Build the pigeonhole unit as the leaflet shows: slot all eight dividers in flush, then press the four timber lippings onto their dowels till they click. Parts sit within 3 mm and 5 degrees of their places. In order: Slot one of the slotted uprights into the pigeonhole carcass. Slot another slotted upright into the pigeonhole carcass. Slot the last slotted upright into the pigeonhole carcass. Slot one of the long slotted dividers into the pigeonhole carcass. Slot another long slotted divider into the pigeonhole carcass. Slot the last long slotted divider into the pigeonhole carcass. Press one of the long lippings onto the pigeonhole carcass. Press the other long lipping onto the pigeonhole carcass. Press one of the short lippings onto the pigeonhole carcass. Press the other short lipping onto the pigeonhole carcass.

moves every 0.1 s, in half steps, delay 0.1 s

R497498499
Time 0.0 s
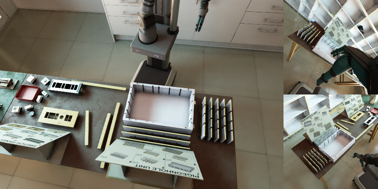C562 R567681452500600500462500408080t513490603i518589604m503590605e502652503

R497494499
R497480499e500482500
R497462499e500464500
R497446499e500450500
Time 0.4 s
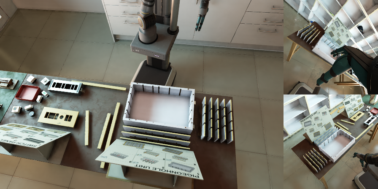C562 R567678452500600500462500408080t513490603i518589604m503590605e502650503

R497444499e500446500
R497452499e498448501
R496470500e499464503
hold
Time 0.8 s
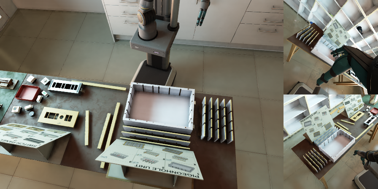C562 R567670452500600500462500408080t513490603i518589604m503590605e502641503

hold
R497498499
hold
hold
B502501502
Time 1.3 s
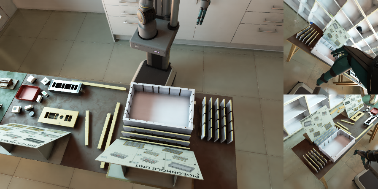C562 R567670452500600500462500408080t513490603i518589604m503590605e502641504

B510506507
B521514515
B532522522
B541528529
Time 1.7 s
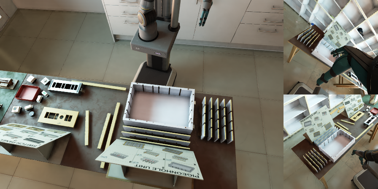C562 R571670446500600500465500406080t513490603i518589604m503590605e505641494

B547532534
B551535536
B551535536
B548533534
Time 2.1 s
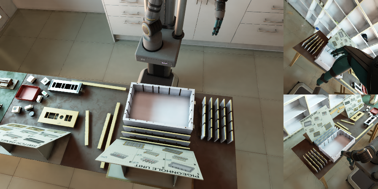C562 R585670428500600500475500403080t513490603i518589604m503590605e514641470

B542529530
B534523524
B523515517
B512508508
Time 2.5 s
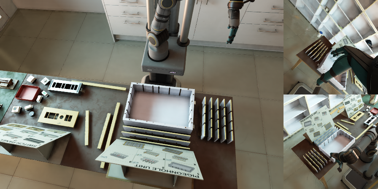C562 R595670418500600500482500402080t513490603i518589604m503590605e520641456

hold
hold
hold
hold
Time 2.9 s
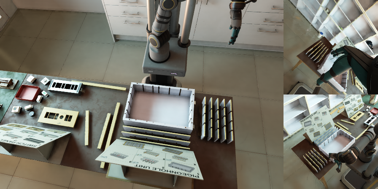C562 R596670417500600500483500401080t513490603i518589604m503590605e522641453

R493514481500490500500t500501500i500499500m500499500
R484532462500478500500t500506501i500494501m500493500
R474556435500462500500t500512501i500489501m500488500
R467572418500450500500t500515501i500486501m500488500
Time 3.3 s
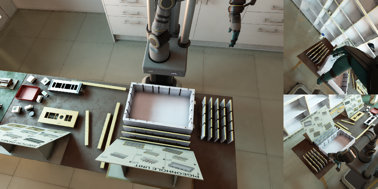C562 R595675412500600500493500400074t513496604i518582605m503583605e518640456

R463582407500442498500t500512500i500488500m500488500
R460586401500440498500t500511500i500489500m500488500
R460588399500440498500t500512500i500490500m500488500
R460590399500438498500t500512500i500489500m500488500
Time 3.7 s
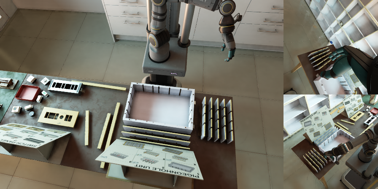C562 R589689397499600500527500404043t513511605i518567606m503568605e512640461

R462590399500438498500t500511500i500488500m500488500
R462590401500438498500t500510500i500493500m500489500
R462590401500438498500t500503500i500493500m500494500
R462590399500438498500t500504500m500496500
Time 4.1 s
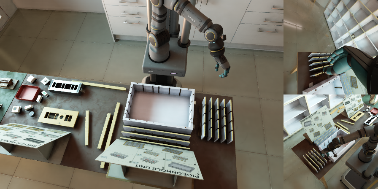C562 R583704380500600501559501420020t513523605i518556606m503554606e513640455

R461590397498440498500t500503499i500496499m500498499
R461590395498440498500t501511497i500492498m500496499
R459590397496440499500t500501500i500499500m500499500
R462590399498438498500t500499501i500502501m500501501
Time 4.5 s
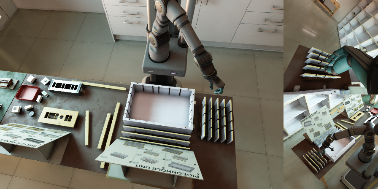C562 R577720363499600501583502445008t513529603i518549605m503551605e520643439

R464590400498438498500
R465590406498440498500i500502500m500501500
R472586425498454498500
R478578451498468498500
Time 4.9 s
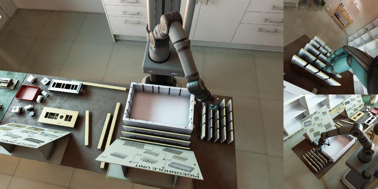C562 R572735348499600501597501475014t513526605i518553605m503553605e523654418

R488554476
hold
hold
hold
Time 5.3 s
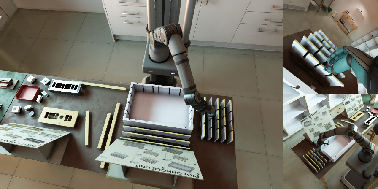C562 R571742345500600500598500482014t513526605i518553605m503553605e523658412

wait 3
R498498500
R498496500
hold
R498498500
hold
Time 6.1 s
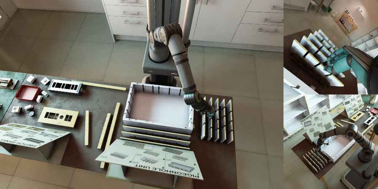C562 R571742345500600500598500482014t513526605i518553605m503553605e523658412

hold
R498516500
R498534500
R496548501
R496552499t500504500i500497500m500497500
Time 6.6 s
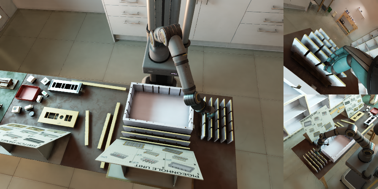C562 R570746345500600500598500482014t513526605i518553605m503553605e523660410

R498538500t500506500i500495500m500495500
R498522500t500506500i500495500m500495500
R498508500t500506500i500495500m500495500
R498504500t500506500i500495500m500495500
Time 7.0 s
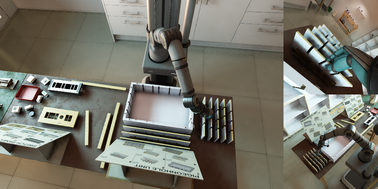C562 R570751345500600500598500482004t513531605i518548606m503548606e522662409

Rt500502499i500498499m500499499
R498504500t501515493i499491496m500495497
Rt504528485i498483491m501491495
R498496500t505535478i498478487m501488493
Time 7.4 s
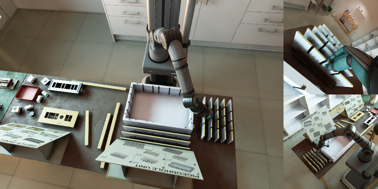C562 R570751344500600500598500482001t513533604i519546605m503547605e522662408

R498474500t505534480i497478488
R498446500
R498408500
R496384501500504500500
